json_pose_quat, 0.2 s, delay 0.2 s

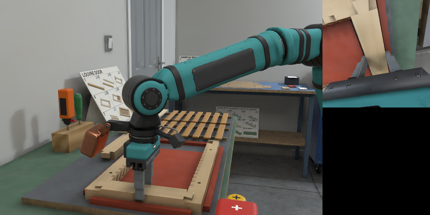R 756 361 53, 2 -1 -100, 19 98 0, 49. Camera 662 1038 387, 8 -98 -20, -100 -8 0
{"arm": {"position": [0.756, 0.361, 0.053], "rotation": [0.008, 0.093, 0.996, -0.003], "gripper": 0.049}}

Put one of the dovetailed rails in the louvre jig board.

{"arm": {"position": [0.756, 0.360, 0.046], "rotation": [0.008, 0.088, 0.996, -0.004], "gripper": 0.039}}
